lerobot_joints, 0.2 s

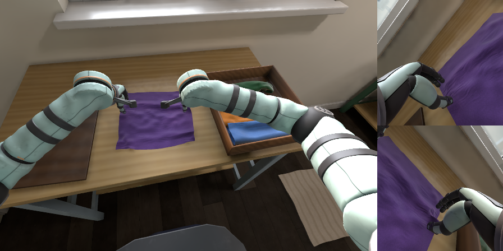R joints 67 39 -54 103 61 -104 104, 582 -91 31, 3 0 -100, 100 -6 3, 34, tips 13 16 104, 17 62 105, 3 62 105. L joints 59 36 -40 99 57 -98 80, 605 114 31, 3 0 -100, -100 8 -2, 33, tips 12 -17 105, 18 -62 105, 3 -62 105. Torso joints 155. Base. Camera 199 -16 493, 53 -14 -84, -18 -98 5
{"right_j1.pos": 66.8, "right_j2.pos": 39.4, "right_j3.pos": -53.8, "right_j4.pos": 103.1, "right_j5.pos": 61.4, "right_j6.pos": -104.1, "right_j7.pos": 103.8, "right_grip.pos": 42, "right_thumb_x.pos": 12.8, "right_thumb_y.pos": 16.1, "right_thumb_z.pos": 104.3, "right_index_x.pos": 17.5, "right_index_y.pos": 62.3, "right_index_z.pos": 105.0, "right_middle_x.pos": 3.3, "right_middle_y.pos": 62.4, "right_middle_z.pos": 105.2, "left_j1.pos": 58.8, "left_j2.pos": 36.3, "left_j3.pos": -39.8, "left_j4.pos": 99.1, "left_j5.pos": 57.3, "left_j6.pos": -98.1, "left_j7.pos": 80.0, "left_grip.pos": 41, "left_thumb_x.pos": 12.2, "left_thumb_y.pos": -16.8, "left_thumb_z.pos": 104.5, "left_index_x.pos": 18.0, "left_index_y.pos": -62.3, "left_index_z.pos": 105.4, "left_middle_x.pos": 3.1, "left_middle_y.pos": -62.3, "left_middle_z.pos": 105.5, "t1.pos": 155.3, "forward.pos": 0.0, "left.pos": 0.0, "turn_left.pos": 0.0}

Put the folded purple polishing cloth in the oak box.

{"right_j1.pos": 66.8, "right_j2.pos": 39.3, "right_j3.pos": -53.8, "right_j4.pos": 102.9, "right_j5.pos": 61.2, "right_j6.pos": -103.9, "right_j7.pos": 103.6, "right_grip.pos": 42, "right_thumb_x.pos": 12.9, "right_thumb_y.pos": 15.8, "right_thumb_z.pos": 104.3, "right_index_x.pos": 17.5, "right_index_y.pos": 62.2, "right_index_z.pos": 104.9, "right_middle_x.pos": 3.3, "right_middle_y.pos": 63.0, "right_middle_z.pos": 105.2, "left_j1.pos": 58.8, "left_j2.pos": 36.2, "left_j3.pos": -39.9, "left_j4.pos": 98.9, "left_j5.pos": 57.1, "left_j6.pos": -97.9, "left_j7.pos": 79.9, "left_grip.pos": 41, "left_thumb_x.pos": 12.4, "left_thumb_y.pos": -16.5, "left_thumb_z.pos": 104.5, "left_index_x.pos": 17.9, "left_index_y.pos": -62.2, "left_index_z.pos": 105.4, "left_middle_x.pos": 3.2, "left_middle_y.pos": -62.4, "left_middle_z.pos": 105.4, "t1.pos": 155.2, "forward.pos": 0.0, "left.pos": -0.1, "turn_left.pos": 0.0}
